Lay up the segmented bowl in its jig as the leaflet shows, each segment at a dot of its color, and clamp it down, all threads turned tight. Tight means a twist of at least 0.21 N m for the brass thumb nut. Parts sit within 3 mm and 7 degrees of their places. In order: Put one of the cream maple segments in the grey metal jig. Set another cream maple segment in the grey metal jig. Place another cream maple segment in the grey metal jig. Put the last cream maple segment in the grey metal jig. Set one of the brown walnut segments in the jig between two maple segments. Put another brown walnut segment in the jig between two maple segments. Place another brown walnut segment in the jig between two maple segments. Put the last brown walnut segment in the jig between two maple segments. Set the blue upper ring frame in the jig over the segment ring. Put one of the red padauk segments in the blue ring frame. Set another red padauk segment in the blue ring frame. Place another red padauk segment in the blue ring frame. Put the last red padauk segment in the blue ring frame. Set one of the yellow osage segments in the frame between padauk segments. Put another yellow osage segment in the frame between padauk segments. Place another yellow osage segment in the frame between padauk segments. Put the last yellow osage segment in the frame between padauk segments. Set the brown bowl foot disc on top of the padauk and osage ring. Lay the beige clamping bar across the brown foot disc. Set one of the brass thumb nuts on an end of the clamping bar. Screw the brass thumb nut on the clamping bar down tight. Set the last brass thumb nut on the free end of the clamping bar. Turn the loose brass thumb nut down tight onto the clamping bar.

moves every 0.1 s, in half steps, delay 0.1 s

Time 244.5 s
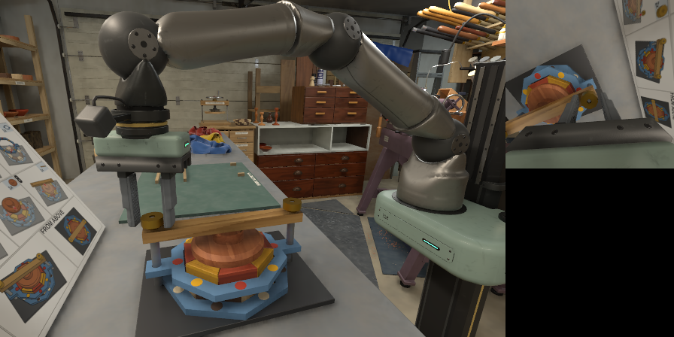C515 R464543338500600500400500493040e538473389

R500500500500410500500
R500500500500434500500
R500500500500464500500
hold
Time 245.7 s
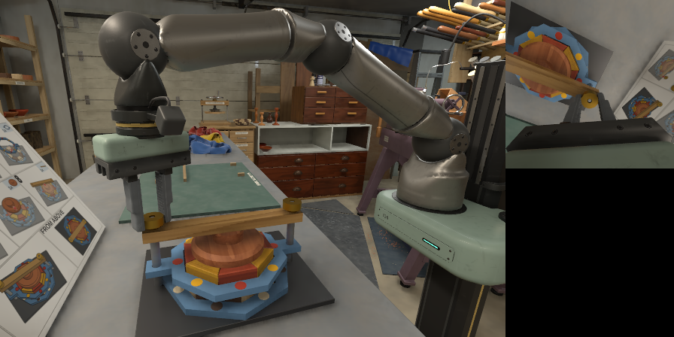C515 R464543338500600500429500429029e536474393

R500500500500568500500
R499500498500592500500
R499500498500606500500
R499500498500610500500
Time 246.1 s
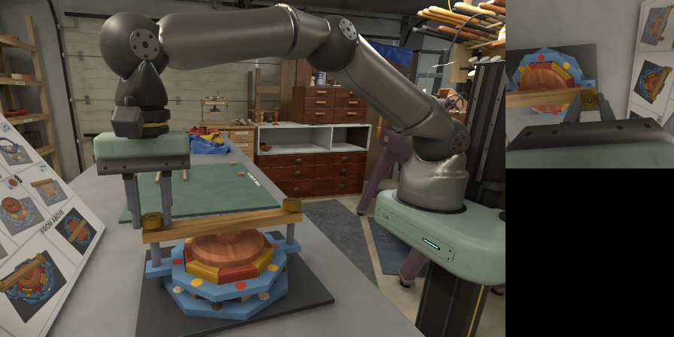C515 R464543338500600500402500479029e537473391

R499500498500612500500
R499500498500612500500
R497500499500612500500
R497500499502612499500
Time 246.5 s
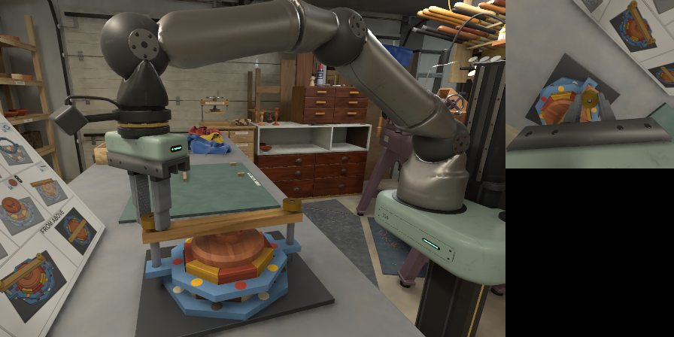C515 R465543338500600500420500560029e540471387

R497500499502612499500e505502487
R497500499500612500500
R496500500501610502500
R496500500501612502500
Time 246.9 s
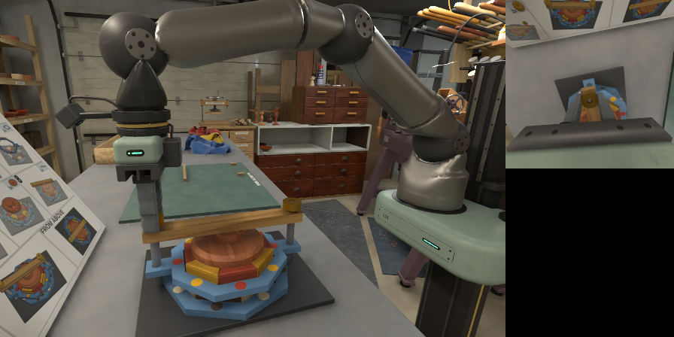C515 R465543338501600500493500600029e541470384

R496500502501612502500
R496500502501612502500
R496500502501600502500
R496500502502580499500
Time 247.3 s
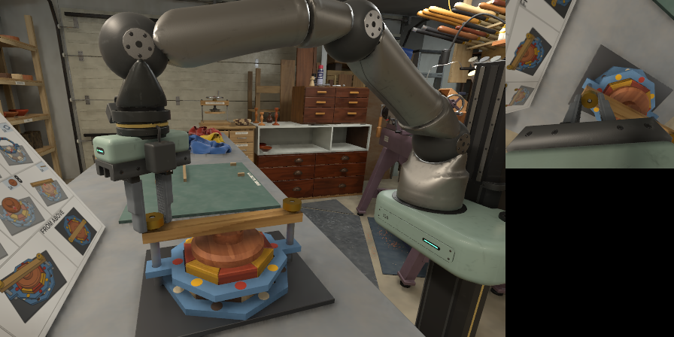C515 R465543337500600500570500572029e543470380

R497500504502558499500
R497500504501542502500
R497500504501532502500
R497500504502528499500
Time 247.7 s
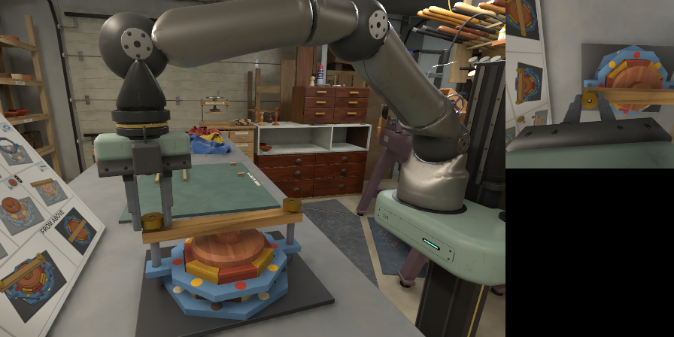C515 R465543337500600499593500538029e545470377

R497500504502530499500
R497500504501530502500
R499500503501524502500
hold
